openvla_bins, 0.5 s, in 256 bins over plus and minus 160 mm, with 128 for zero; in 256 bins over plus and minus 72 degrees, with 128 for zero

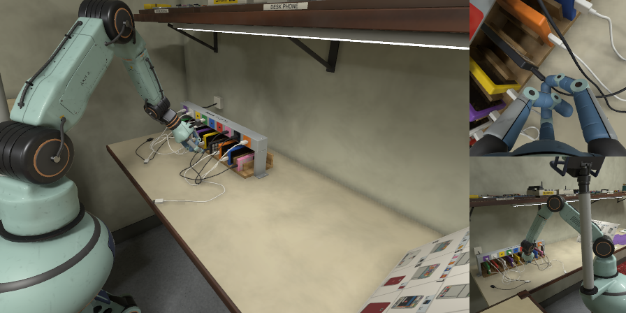R -140 -25 1106, 60 65 46, -55 76 -35, 11, tips 0 29 103, 6 1 143, -6 0 143. Base. Camera 536, 1 -89 -46

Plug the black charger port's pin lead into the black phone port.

134 129 134 128 128 128 0 128 128 128 128 128 128 128 128 128 128 128 128
